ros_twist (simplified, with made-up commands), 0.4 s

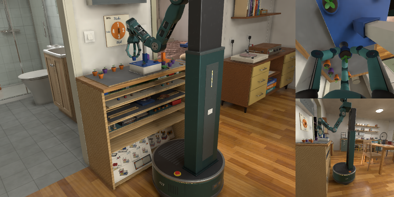R 487 68 949, -8 9 -99, -71 70 12, 33, tips 0 -23 152, 22 13 152, -23 13 152. Base. Camera -976 1150 1307, 72 -59 -37, -65 -76 -4

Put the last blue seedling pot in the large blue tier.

twist: {linear: {x: 0.000, y: -0.003, z: -0.052}, angular: {x: -0.02, y: -0.02, z: 0.00}}
gripper: {position: 0.019}
thumb: {thumb_x: 0.000, thumb_y: 0.000, thumb_z: 0.000}
index: {index_x: 0.000, index_y: 0.000, index_z: 0.000}
middle: {middle_x: 0.000, middle_y: 0.000, middle_z: 0.000}
cmd_vel: {linear: {x: 0.000, y: 0.000}, angular: {z: 0.000}}
